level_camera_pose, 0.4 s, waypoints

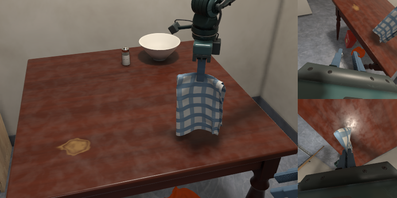R 143 446 768, 1 100 -1, 21 0 98, 3. L 257 494 416, -64 67 37, 46 -5 89, 32. Camera 664, -1 56 83, 100 1 0
R536611442501600499521500598003 L564623354436567537546495589032

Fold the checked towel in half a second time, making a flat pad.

R536611442501600499521500598006
